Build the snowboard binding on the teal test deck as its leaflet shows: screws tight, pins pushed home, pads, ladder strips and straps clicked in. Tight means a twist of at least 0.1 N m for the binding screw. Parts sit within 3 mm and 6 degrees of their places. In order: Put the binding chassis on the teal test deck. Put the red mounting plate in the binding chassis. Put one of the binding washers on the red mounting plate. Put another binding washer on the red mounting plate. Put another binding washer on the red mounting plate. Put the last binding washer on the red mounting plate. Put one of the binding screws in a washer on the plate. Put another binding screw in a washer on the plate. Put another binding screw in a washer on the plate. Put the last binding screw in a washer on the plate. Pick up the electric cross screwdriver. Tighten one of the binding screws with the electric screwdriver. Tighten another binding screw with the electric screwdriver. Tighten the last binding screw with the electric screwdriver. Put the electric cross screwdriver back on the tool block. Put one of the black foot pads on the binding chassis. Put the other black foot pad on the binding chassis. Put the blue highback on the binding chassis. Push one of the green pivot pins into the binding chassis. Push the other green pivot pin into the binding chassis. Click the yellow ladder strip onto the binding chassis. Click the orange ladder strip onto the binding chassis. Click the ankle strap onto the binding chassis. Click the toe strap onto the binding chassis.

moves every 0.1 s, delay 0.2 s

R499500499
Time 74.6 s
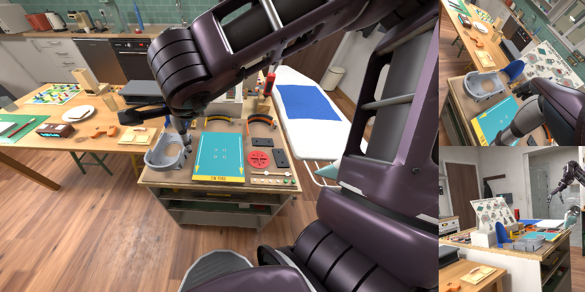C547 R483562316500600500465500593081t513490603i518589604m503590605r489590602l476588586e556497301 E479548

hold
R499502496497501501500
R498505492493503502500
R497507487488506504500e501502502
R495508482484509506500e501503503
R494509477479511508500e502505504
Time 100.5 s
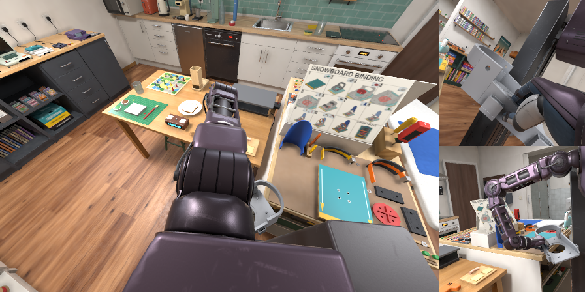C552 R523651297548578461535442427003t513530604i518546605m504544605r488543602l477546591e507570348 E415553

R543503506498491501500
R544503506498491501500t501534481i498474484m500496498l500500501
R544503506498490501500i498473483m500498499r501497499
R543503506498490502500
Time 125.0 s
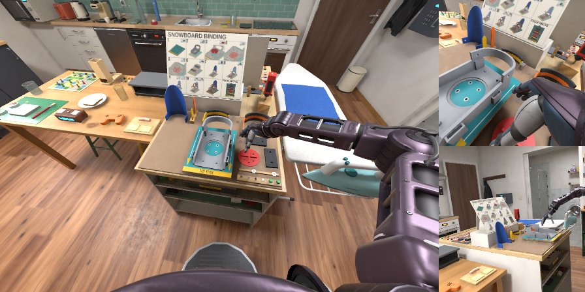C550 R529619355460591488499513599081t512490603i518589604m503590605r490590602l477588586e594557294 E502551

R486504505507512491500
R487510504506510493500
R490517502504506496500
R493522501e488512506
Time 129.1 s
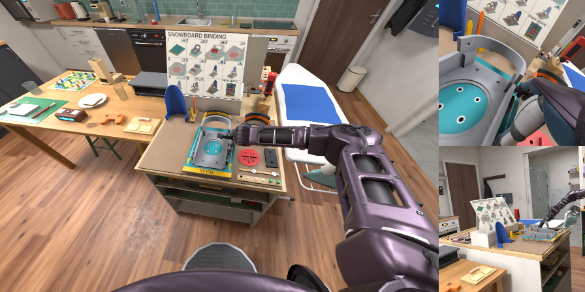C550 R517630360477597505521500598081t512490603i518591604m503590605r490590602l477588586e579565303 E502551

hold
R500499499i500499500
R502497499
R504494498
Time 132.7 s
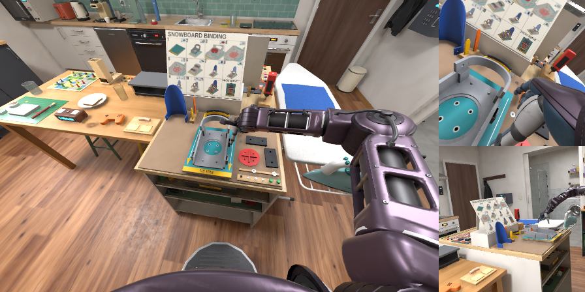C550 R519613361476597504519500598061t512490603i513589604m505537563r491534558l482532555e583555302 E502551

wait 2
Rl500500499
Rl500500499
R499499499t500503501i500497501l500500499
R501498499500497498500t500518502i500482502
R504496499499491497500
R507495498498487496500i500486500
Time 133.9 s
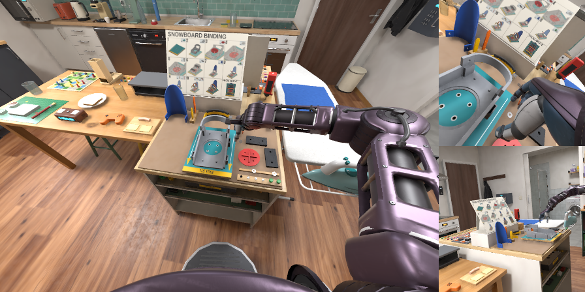C550 R522612360481598499502502600033t512508605i513569605m505537563r491534555l482533551e586552300 E502551

R513504493500482496500t500503500i500496500e511493492
R513507491501483495500t500501499i500497499
R514511489502483495500t501507498i501490498m500500499r500500499l500500499
R516515486503482496500t500503499i500497499m500500499r501500500
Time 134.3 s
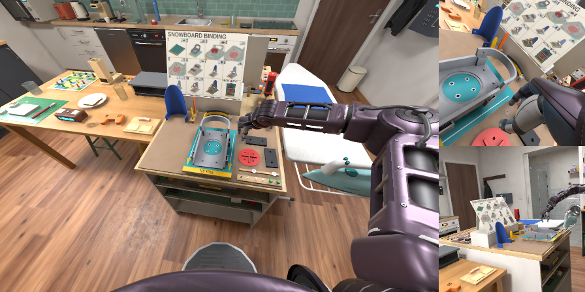C550 R528613358489599493475504597016t512519605i513559606m505537562r491534555l482533551e590550297 E502551

R517519485504483496500t501508499i501494499m500500499r500500499
R515519485504485496500t500498501i499505501m500500501r500500501
R512517487504489497500i499504501
R507510492503494499500
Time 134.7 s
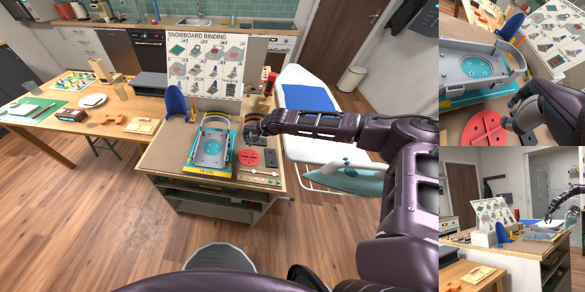C550 R535620353497600496452502587009t513524604i513553604m505537562r492533555l482533550e596552293 E502551

R502504497
R499500499
hold
hold
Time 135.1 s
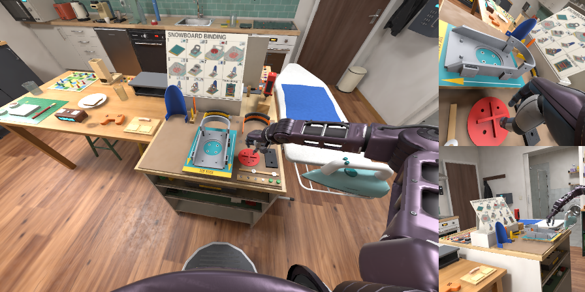C550 R539624349500600500442500582013t513522605i513557605m505537563r492533556l482533550e599554290 E502551

R499506499
R499515499
R499521499500500499500
R499521500
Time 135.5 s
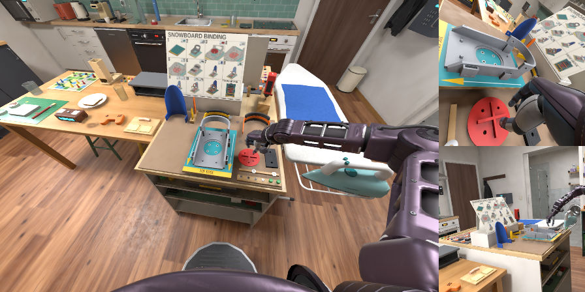C550 R539625349500600500442500582013t513522605i513557605m505537563r492533556l482533550e599555290 E502551

R499520499
R499517499e496507503
R499511499
hold
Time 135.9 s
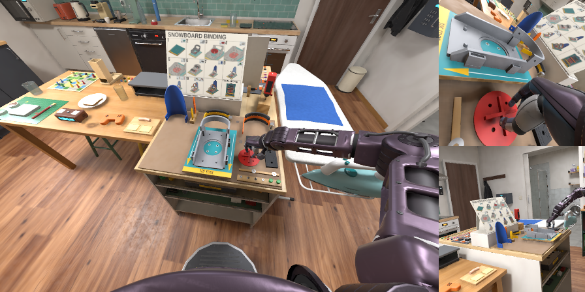C550 R539635349500600500442500582013t513521605i513557605m505537563r492533556l482533550e597561291 E502551

hold
Rt500503500i500498500
Rt500506500i500495500
hold
Rt500505500i501495500
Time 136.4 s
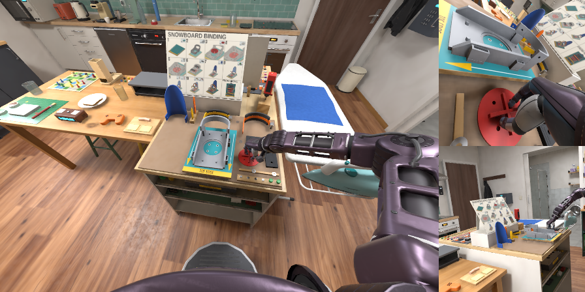C550 R539637349500600500442500582012t513522605i513557605m505537563r492533556l482533550e596561291 E502551

Rt500505500i501495500
Ri501495500
Rt500502499i500497499
Rt501507497i501493497m500500498r500501498l501500499
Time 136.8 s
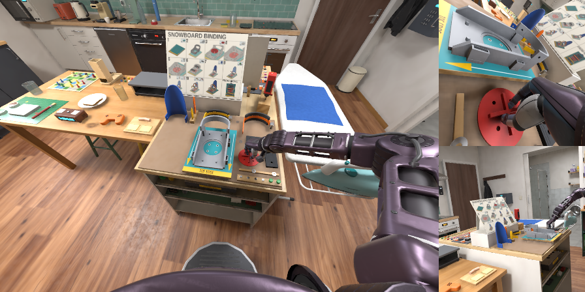C550 R539637349500600500442500582004t513528605i513552606m505537563r492533556l482533550e596561291 E502551

Rm500500497r500500497l501500498
Rt500509498i501492498
Ri501493498m500500497r500500498l501500498
Rm500500497r500500498l500500498
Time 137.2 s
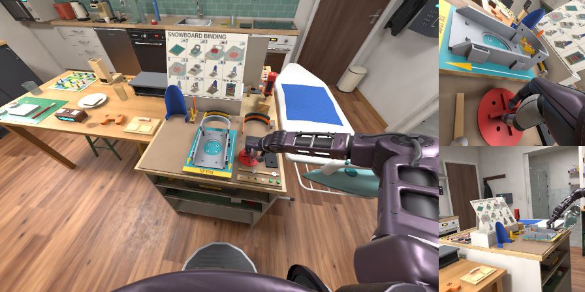C550 R539637349500600500442500582003t513528604i513551605m505537561r492534554l482533548e596561291 E502551

Rr500500498
hold
R499495499m500500497r500500498l500501498
R499488499
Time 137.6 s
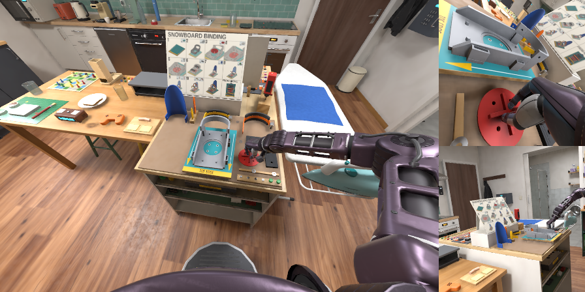C550 R539637349500600500442500582002t513529605i513551605m505537558r492533551l482533546e596561291 E502551

R499480500
R497474500
R490470500501500500500t502508498r500501499l500501499
R482468500502500500500
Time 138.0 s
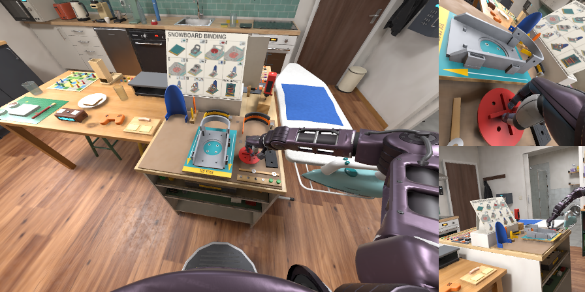C550 R539630349500600500442500582002t512529605i513551605m505537555r492533550l482534544e598557291 E502551

R474470502502500500500
R469472503502500500500
R464476505502500500500m500501499r500501499e482489515
R461482507e475489519
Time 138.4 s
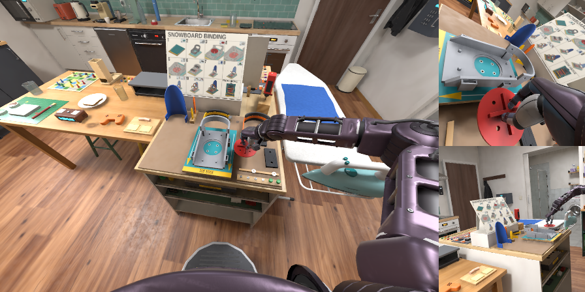C550 R531619350500600503443498582002t513529605i513551605m505537555r492534549l482535544e596553292 E502551

R460489509
R459495510
R460502510499500500500
R461507511498500500500
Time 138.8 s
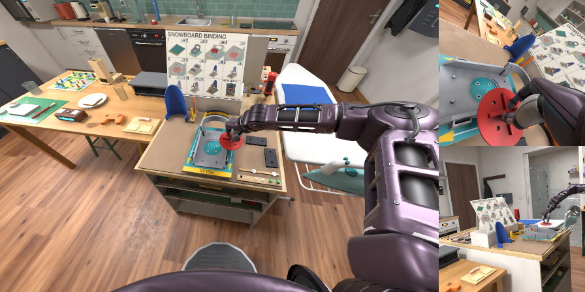C550 R515612354500600504442497582003t513529605i513551605m505538554r492535548l482535544e586549300 E502551

R467513510498500500500
R474517508499500500500
R484520505
R492522502500499500500e487512504
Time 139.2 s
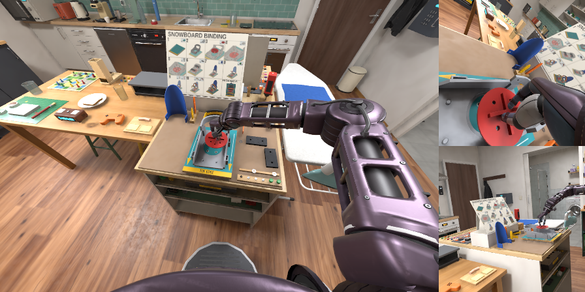C550 R500616359501600500443500582003t513529605i513551605m505538554r492535548l482535544e572552308 E502551

R497522500
R499518499
R500511499
hold
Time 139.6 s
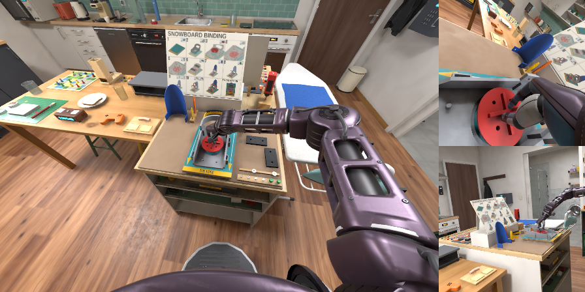C550 R497625360501600500442501581003t513529605i513551605m505538554r492535548l482535544e566557309 E502551

hold
hold
R498502499500501499500
R498505499
R498506498499500499500t500508497
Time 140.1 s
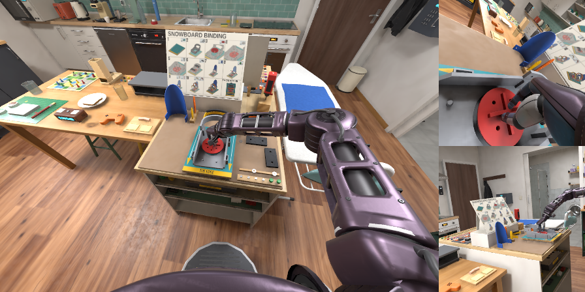C550 R497627360500600500442500581003t513529605i513551605m505538554r492535548l482535544e565559309 E502551

R498505498
R499504499
R499504499
hold
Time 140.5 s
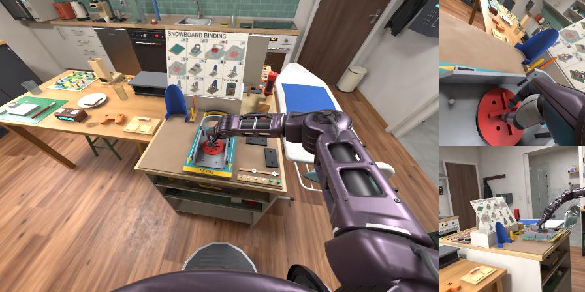C550 R497630360502600499442502582003t513529605i513551605m505538554r492535548l482535544e564561309 E502551

hold
hold
R499500500500502500500
R499500500500503500500
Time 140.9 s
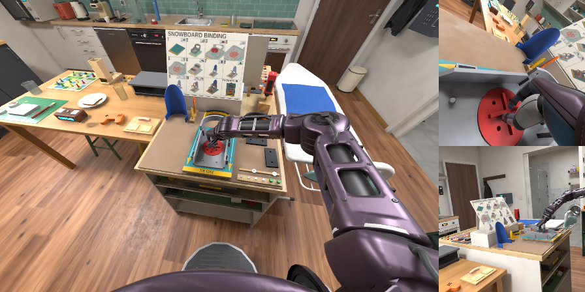C550 R497631360502600499442502582003t513529604i513551605m505538554r492535548l482535544e564561309 E502551

R499499500
Rt501506498i501494498
Rt500502500i500498500
Rt500499500i500501500
